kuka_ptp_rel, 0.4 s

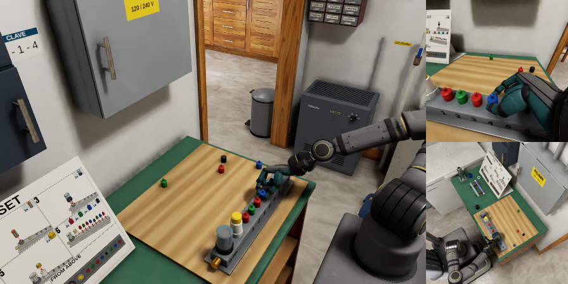R joints 111 62 78 139 -37 12 11, 400 -39 894, 10 67 -73, 98 -18 -3, 7, tips 13 25 104, 16 52 106, 5 37 53. Torso joints 531. Base. Camera 113 639 1579, 47 -68 -57, -83 -55 -2

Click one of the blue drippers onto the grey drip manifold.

PTP_REL {A1 -1.63, A2 0.72, A3 -2.97, A4 -0.35, A5 -0.98, A6 -1.68, A7 -0.92}
GRIP(0.0)
SET_thumb({thumb_x 2.0, thumb_y 8.1, thumb_z -6.5})
SET_index({index_x 2.2, index_y -7.2, index_z -6.9})
SET_middle({middle_x 0.1, middle_y 1.0, middle_z -0.6})
